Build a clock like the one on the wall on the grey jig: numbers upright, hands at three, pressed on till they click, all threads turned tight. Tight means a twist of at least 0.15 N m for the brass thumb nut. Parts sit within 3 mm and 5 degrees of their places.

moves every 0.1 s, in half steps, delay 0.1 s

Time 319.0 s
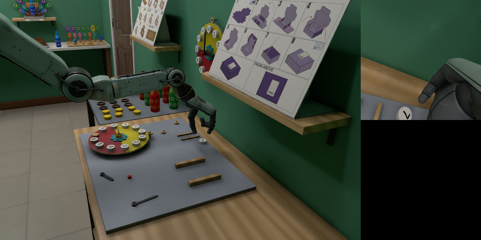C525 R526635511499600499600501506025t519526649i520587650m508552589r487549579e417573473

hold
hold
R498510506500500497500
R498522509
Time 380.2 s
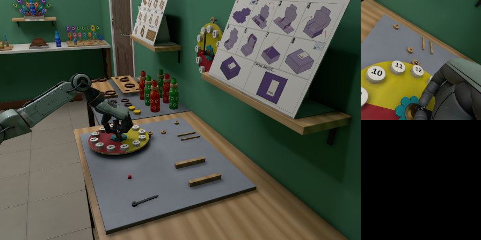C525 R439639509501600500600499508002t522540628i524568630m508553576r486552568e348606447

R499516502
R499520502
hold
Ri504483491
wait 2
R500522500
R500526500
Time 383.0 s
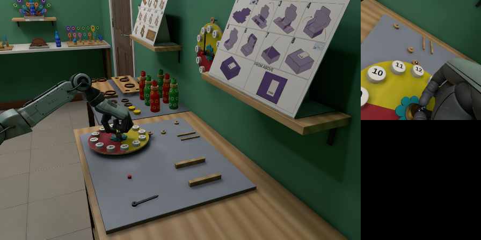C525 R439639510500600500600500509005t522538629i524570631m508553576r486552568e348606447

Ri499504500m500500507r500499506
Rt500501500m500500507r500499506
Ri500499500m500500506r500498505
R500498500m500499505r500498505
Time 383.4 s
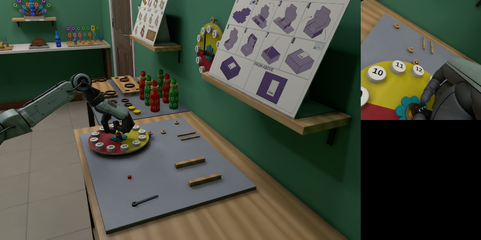C525 R439639510500600500600500509011t522535629i523577631m508553584r486550574e348606447

R500490500m500500503
R500478500m500500502
R500464500
R502456494500502500500t501499500i500501500
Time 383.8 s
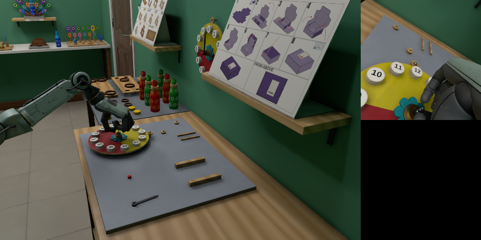C525 R439636509500600500600500509010t522536629i523577631m508552589r486548579e349606448

R510466467500510500500
R518486438500518500500
R525500416500524500500t500499500
R528506405500526500500
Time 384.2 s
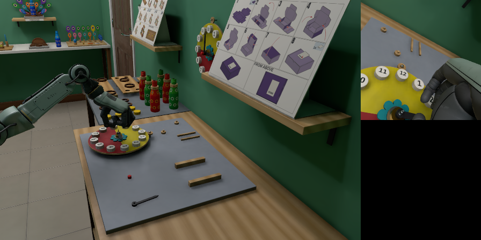C525 R441630503500600500600500501011t523535629i523578631m508553589r486548579e349606447

R528508402499528502500
R528510402497528500500
R530510402498528499500
R529512401498528499500
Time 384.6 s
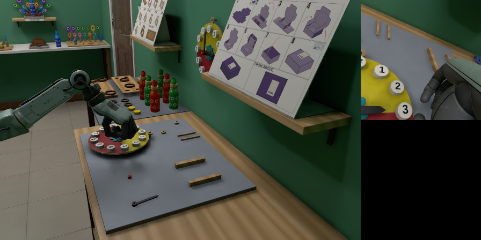C525 R448632479500600501598501479012t522535629i523578631m508553589r486548579e345606445

R528512402498528499500
R529512404498528499500
R530512402498530499500
R529514401497530500500
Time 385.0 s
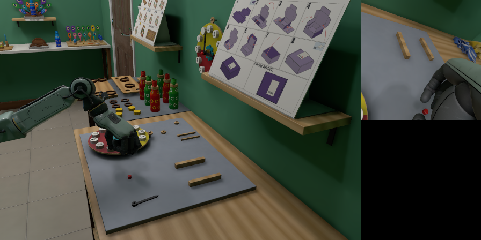C525 R454635457500600501591501458012t522535629i523578631m508553589r486548579e346606446

R528514402496528499500
R529514404497528498500
R529514404498528499500
R529514404498528499500
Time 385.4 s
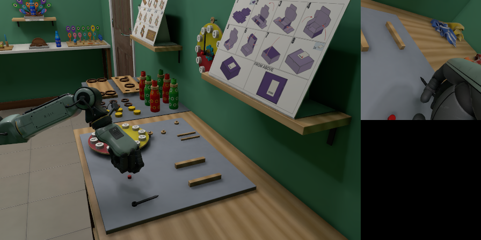C525 R459637438500600501582500442012t522535629i523578631m508553589r486548579e350606446

R527516410497526500500
R524516420497522500500
R519512443498516499500
R513510464498512499500
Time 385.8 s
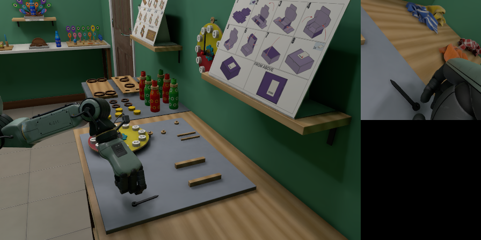C525 R465641417500600501568501427012t522535629i523578631m508553589r486548579e359605445

R506506482
hold
hold
hold
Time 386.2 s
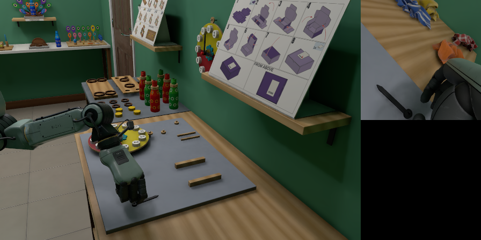C525 R466642413500600501565501424012t522535629i523578631m508553589r486548579e360605444

R503508502498498499500
R506516505
R506526505
R503532502
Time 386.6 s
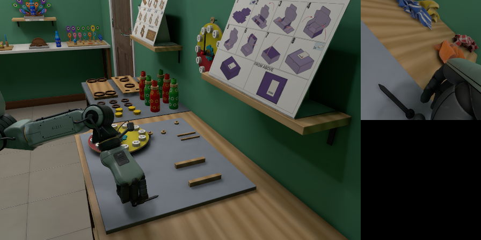C525 R467644414500600500566500425012t522535629i523578631m508553589r486548579e360605444

R502530501
R499522502
hold
hold
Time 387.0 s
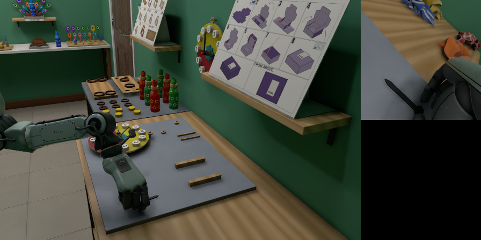C525 R467650415500600500566500425012t522535629i523578631m508553589r486548579e359605445

hold
Rt500504500i501496500
Rt500505500i501495500
Ri501495500
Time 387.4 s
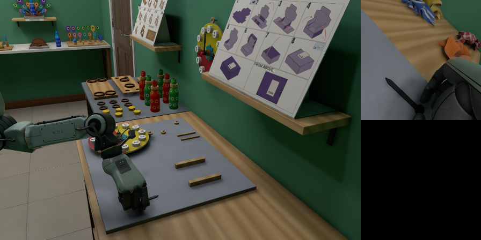C525 R467650415500600500566500425009t522536629i524576631m508553589r486548579e359605445

Ri500495500
Ri500495500
Rt500501500i500495500
Rt500502500i501495500
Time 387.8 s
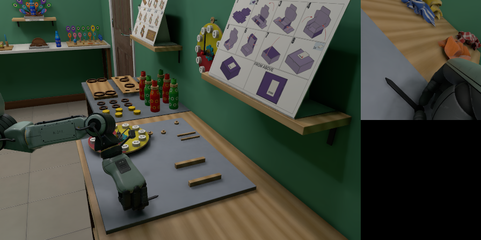C525 R467650415500600500566500425003t523540629i524570631m508553589r486548579e359605445

Rt500499500i500499500
Rt500501499i500498498m500500499r500500499
R500502500t500503498i500497497m500500496r500500496
Rt500505498i501496498
Rm500500496r500500496
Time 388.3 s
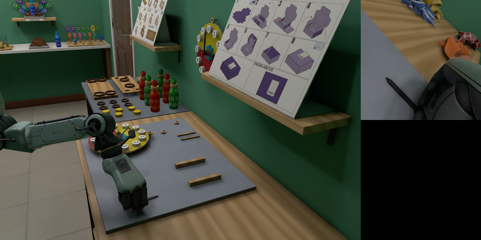C525 R467650415500600500566500425002t522539629i524568630m508553588r486548578e359605445

Rt500504499m500500496r500500497
Rm500500496r500500497
Rm500500496r500501497
R500498500
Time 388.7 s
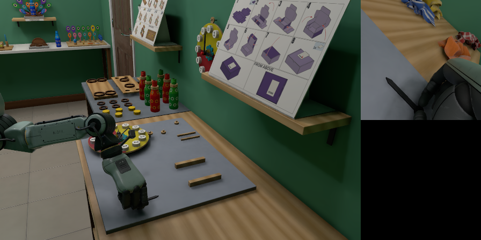C525 R467650415501600500566499425002t522540629i525568631m508553583r486548573e359605445

R500490500m500501497r500501498
R500484500
R500480500
R500484500
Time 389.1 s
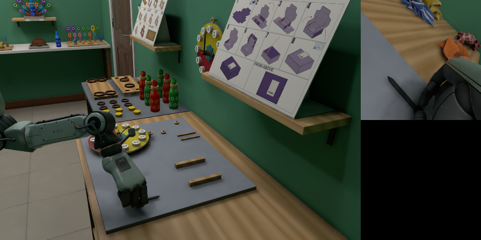C525 R467648415500600500566500425002t522540629i525568631m508554579r486550571e359605445

hold
hold
hold
R500496500
R500486500e500486500
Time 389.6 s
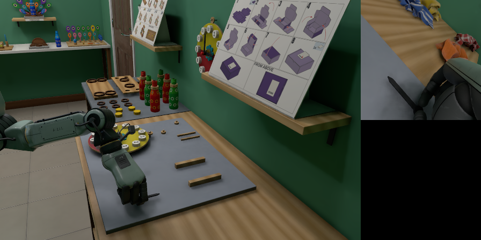C525 R467646415500600500566500425002t522540629i525568631m508554579r486550571e360605445

R500472500e500468500
R500460500e500458500
R500450500e503458500
R500450500e503460500
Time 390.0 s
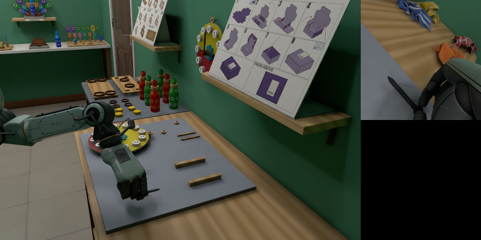C525 R467639415500600500566500425002t522540629i525568631m508554579r486550571e360597445

R500456500e500460500
R500458500e500460500
R500460500e500460500
R500462500e500460500
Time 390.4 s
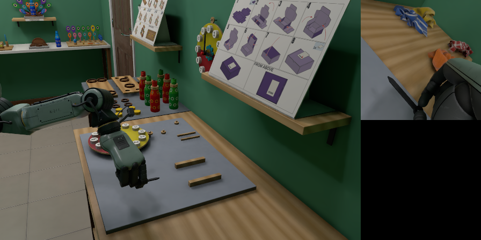C525 R467630415500600500566500425002t522540629i525568631m508554579r486550571e360590445

R500462500e500460500
R500460500e500460500
R500460500e500460500
R500466500e500460500
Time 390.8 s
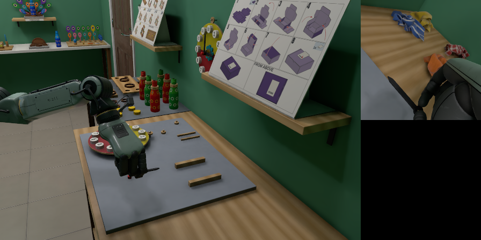C525 R467621415500600500566500425002t522540629i525568631m508554579r486550571e360582445

R500478500e497464500
Rt501504498i500497499r500501499
hold
hold
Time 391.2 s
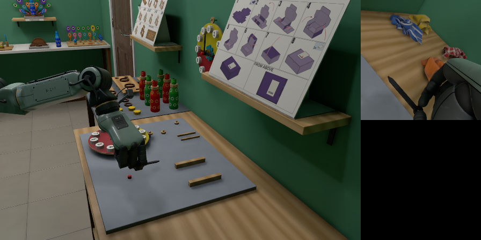C525 R467616414500600500566499425002t522540629i525568631m508554579r486550570e360575445

hold
hold
R495498514
R490500530
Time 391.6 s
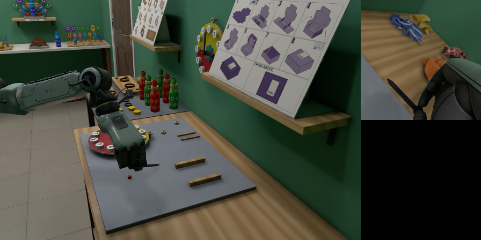C525 R467616414500600500566500425002t522540629i524568631m508554579r486551570e360575445

R485504549500502500500
R480506568
R473510583500502500500
R470514591500504500500
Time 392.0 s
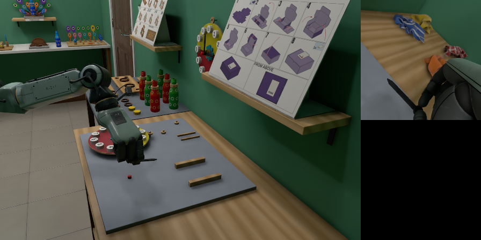C525 R464617425501600500565499424002t522540629i524568631m508554579r486551570e356575446

R471512594502504501500
R471512594502504501500
R472514595502504501500
R471516596502504501500
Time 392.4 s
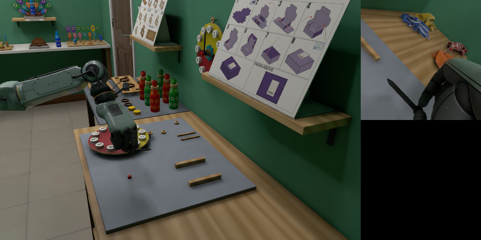C525 R458620445501600499563499422002t522540629i524568631m508554579r486551570e352576447

R471514596502504501500
R472514595502504501500
R472514595
R472514595503504502500
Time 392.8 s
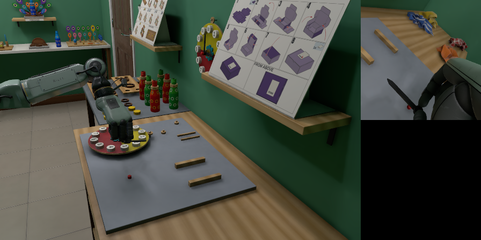C525 R450623468501600498560498420002t522540629i524568631m508554579r486551570e354575450

R471514596503504502500
R471516596502504501500
R471516594502504501500
R472516592
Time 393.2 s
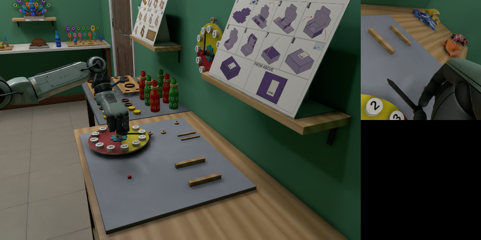C525 R445626487501600499557498418002t522540629i524568631m508554579r486551570e357575455

R474516586503504502500
R478518577
R484520553
R491520531
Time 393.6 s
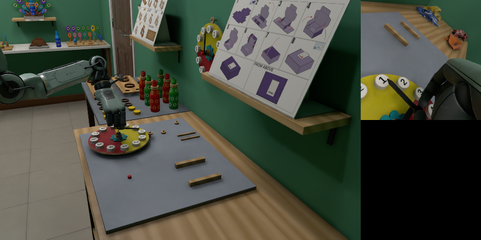C525 R439630505501600499555499417002t522540629i524568631m508554579r486551570e362573464

R497512513502500501500
hold
hold
hold
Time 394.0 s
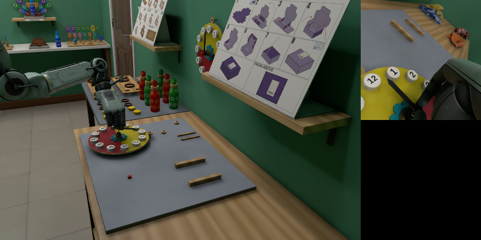C525 R438633510500600500555500417002t522540629i524568631m508554579r486551570e363572466

R500508500500496500500
R502516501500494500500
R502518501500496500500
R502516501
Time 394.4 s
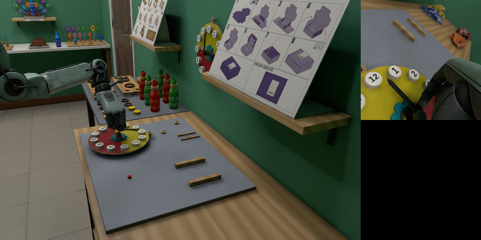C525 R438635510500600500557500418002t522540628i524568631m508554579r486551570e363573466

hold
R500506500t501504499i501495498
hold
hold
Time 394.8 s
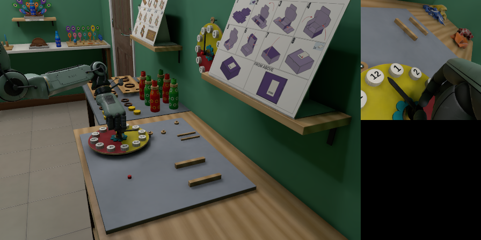C525 R438637509500600500558500418002t522540628i524568631m508554579r486551570e363573465

R502500501500496500500
R502502501500492500500
R502506501
R502510501
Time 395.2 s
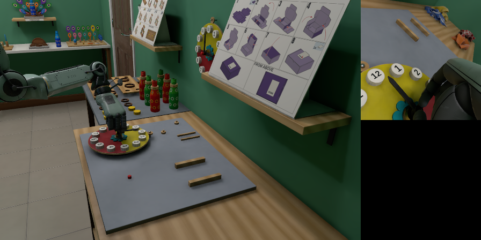C525 R438637509500600500560500420002t523540629i524568631m508554579r486551570e362573465

hold
R500510503
hold
hold
R502508501499496502500
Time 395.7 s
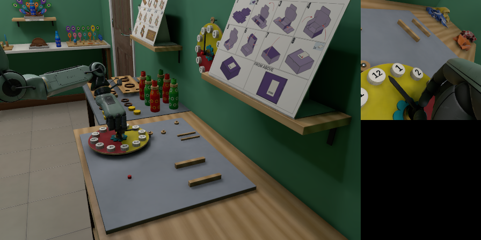C525 R438637509501600500560500420002t522540628i524568631m508554579r486551570e362573465

R502508501499494502500
R502512501
R502516501
hold
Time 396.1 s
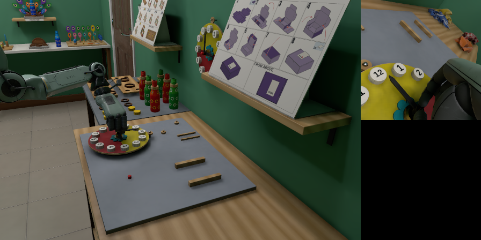C525 R438637509500600500562500422002t522540628i524568631m508554579r486551570e362573464

hold
hold
R502516501t502504500i501494497m500500499
R502520501r500501499
Rt501505499m500500498
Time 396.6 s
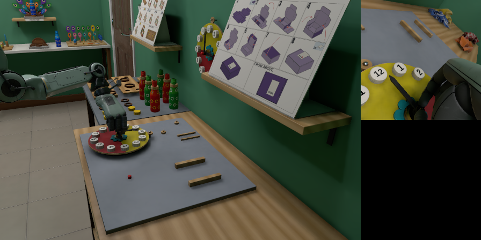C525 R438638509501600500562500422002t522540627i524569631m508554579r486551570e362573464

Rt501505500m500500498r500501498
hold
hold
R500510500
